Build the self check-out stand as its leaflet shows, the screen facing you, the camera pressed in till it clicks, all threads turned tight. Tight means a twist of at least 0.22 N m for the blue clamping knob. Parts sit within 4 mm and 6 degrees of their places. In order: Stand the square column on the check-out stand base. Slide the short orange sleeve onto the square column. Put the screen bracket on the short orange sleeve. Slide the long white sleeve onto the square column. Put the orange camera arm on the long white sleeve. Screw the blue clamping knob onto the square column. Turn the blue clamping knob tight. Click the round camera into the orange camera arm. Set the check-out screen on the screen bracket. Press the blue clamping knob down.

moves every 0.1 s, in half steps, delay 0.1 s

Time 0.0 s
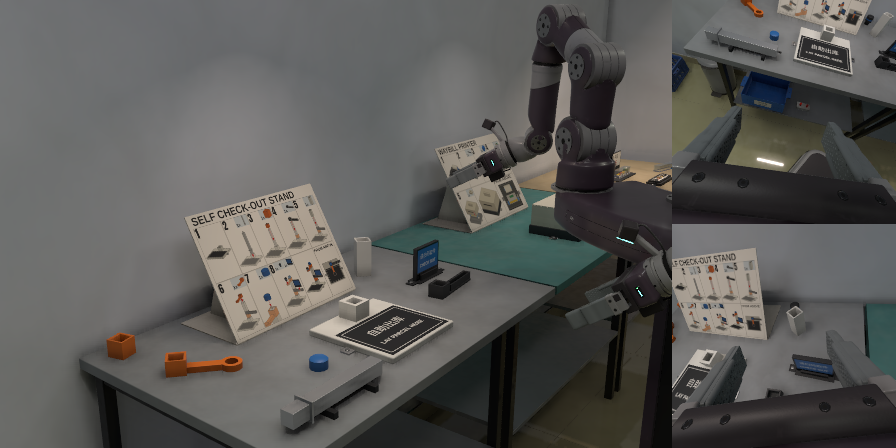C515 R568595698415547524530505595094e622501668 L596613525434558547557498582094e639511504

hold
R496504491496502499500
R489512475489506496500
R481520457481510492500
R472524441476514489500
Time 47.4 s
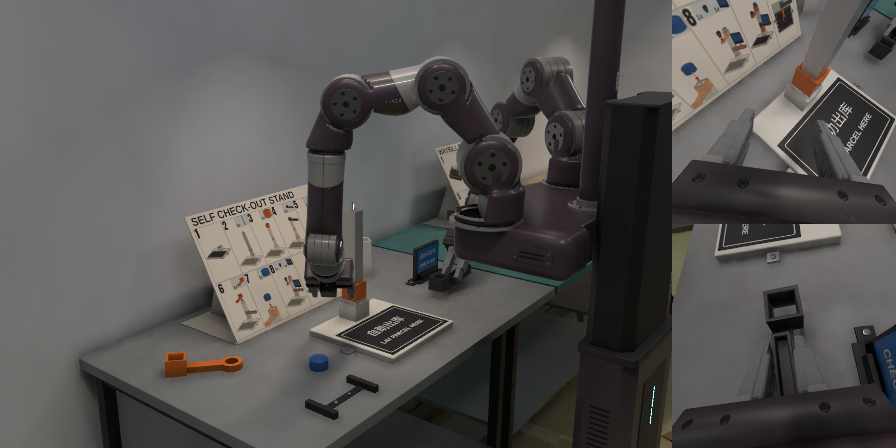C515 R567656686460571442417500556025e603556689 L495638612507566574600500491067e503531567

R470422459
R462420447498502502500
R459420442
R457420442498502502500
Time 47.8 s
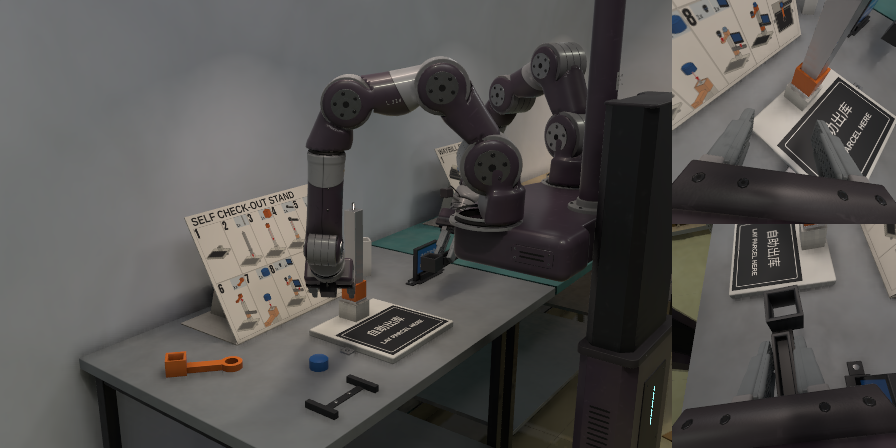C515 R560639677459572443418500558026e601540681 L495638612507566575600500491067e503531567

R459420442498502502500
R459420442498502502500
R459420444498502502500
R459422444498504502500e505450440
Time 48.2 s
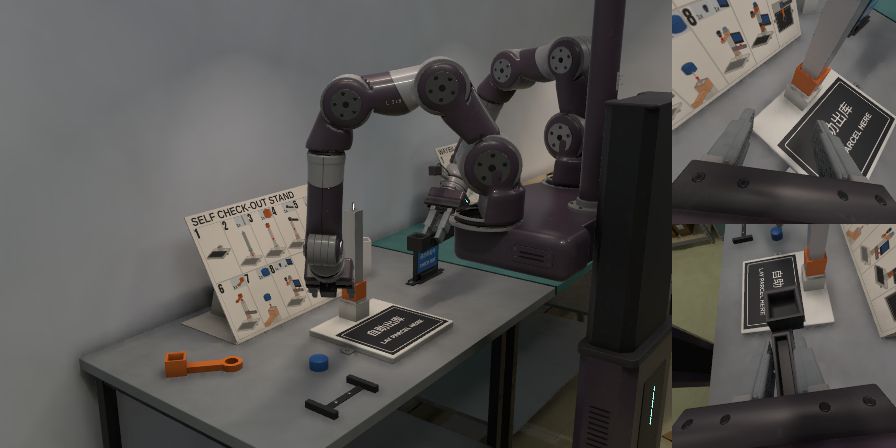C515 R551623664458572444419499559026e599525669 L495638612507566575600500491067e503531567

R459420442
R459420442498502500500
R459418442498502500500
R459418444498502502500
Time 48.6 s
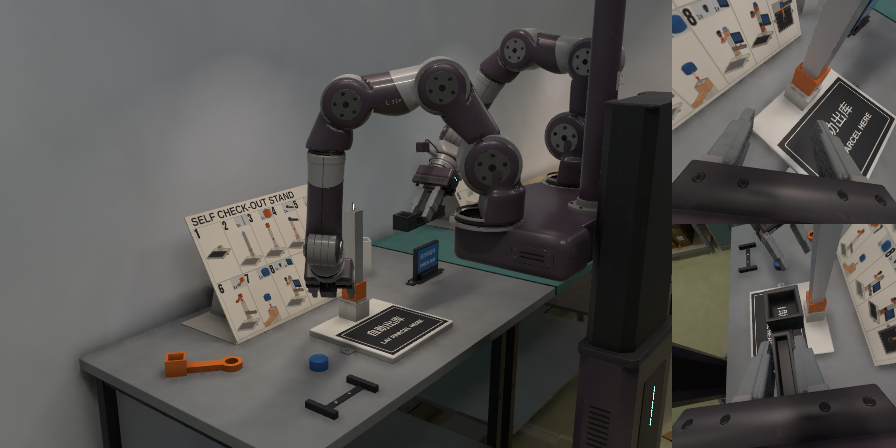C515 R542606652457572445421500561026e601514656 L495638612507566575600500491067e503531567

R460422446498502502500
R464426447498502502500
R470438457498502502500
R480454469
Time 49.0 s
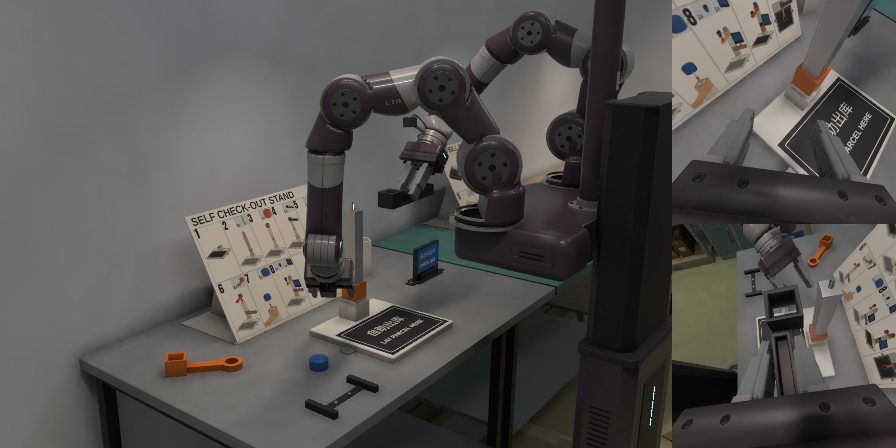C515 R533590640456571445422500563026e604505647 L494638612507566575600500491067e503531567

R489474483
hold
hold
hold
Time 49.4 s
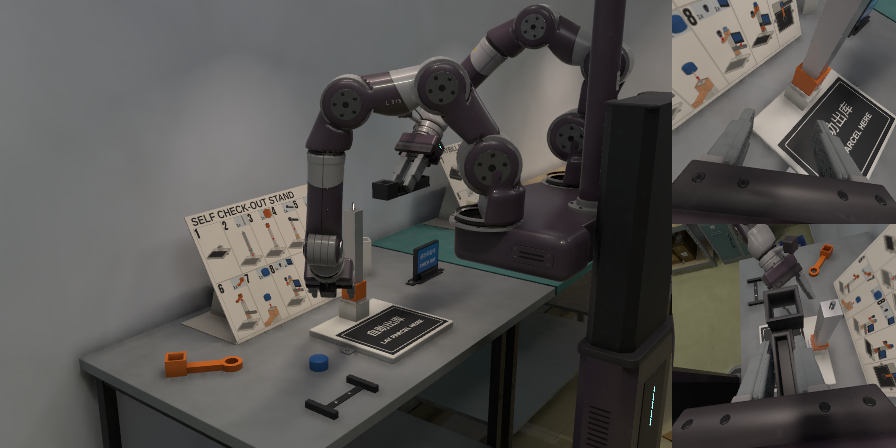C515 R531586637456571445422500563026e604502645 L494638612507566575600500491067e503531567

hold
hold
hold
R504498501
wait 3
R484500507
R464502515
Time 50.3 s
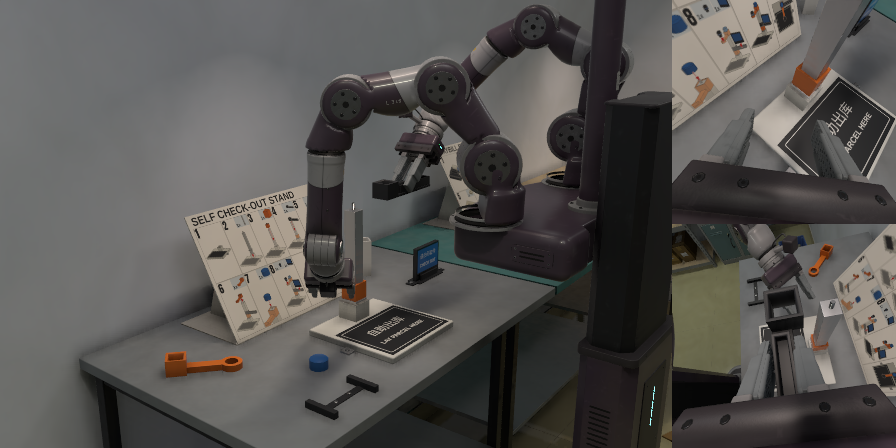C515 R531586638456571445422500563026e604502645 L494638612507566575600500491067e503531567

R446504523
R435504527
R442508524502502502500
R457514517
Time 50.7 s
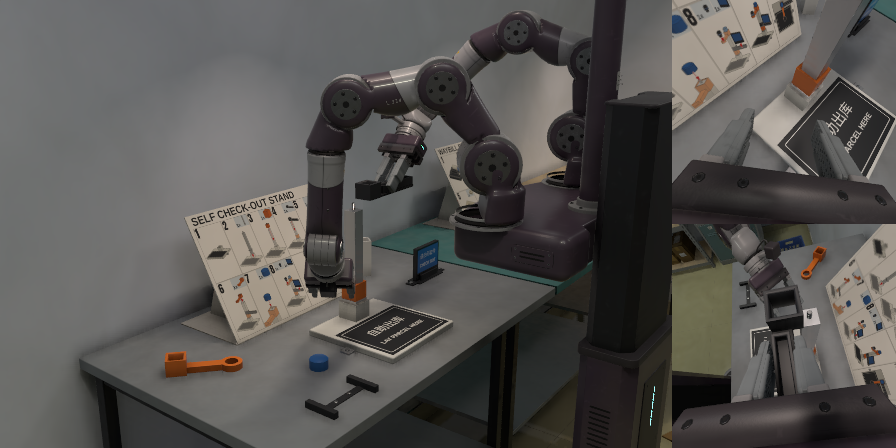C515 R520587642457571444422501562026e595505649 L494638612507566574600500491067e503531567

R479520510
R495526505
R502526502
R504522501
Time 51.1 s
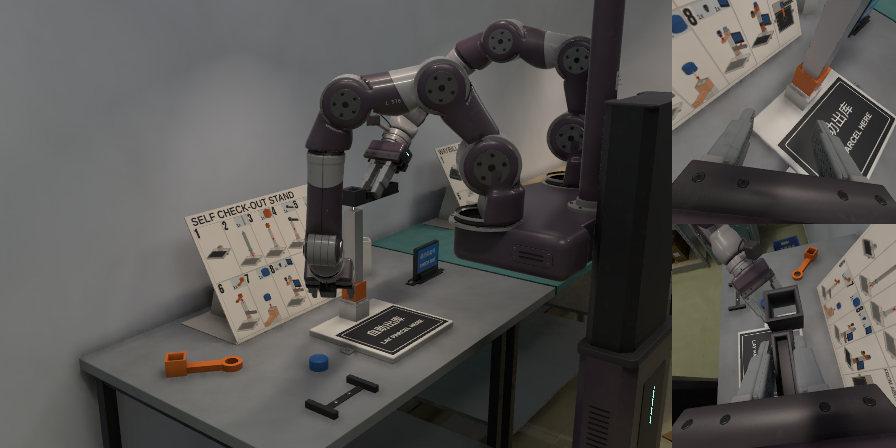C515 R513592645455571445422500563025e589509652 L494638612507566575600500491067e503531567

R504518501
R504514501
R504508499
hold
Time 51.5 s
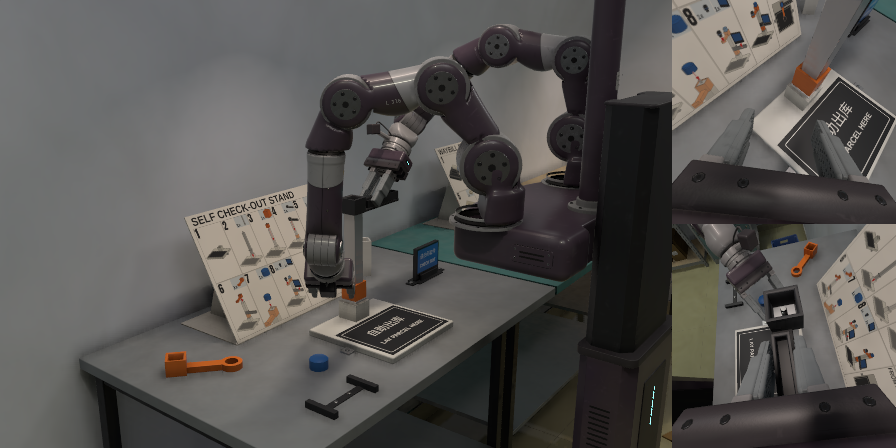C515 R514596645455571445422499563025e587512653 L494638612507566575600500491067e503531567

hold
R502498500
R502502500
R502522500
